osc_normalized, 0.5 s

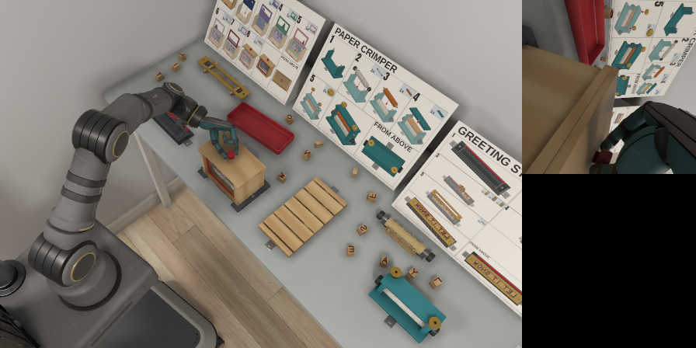R 526 -49 128, -42 -73 -54, 87 -50 0, 9, tips 11 24 104, 13 53 105, 6 38 52. Base. Camera 55 -513 1079, 42 32 -85, 61 -79 1

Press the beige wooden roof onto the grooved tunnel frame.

[0.001, -0.001, -0.043, -0.013, -0.010, 0.000, 1.00, 0.000, 0.000, 0.000, 0.000, 0.000, 0.000, 0.000, 0.000, 0.000, 0.000, 0.000, 0.000]
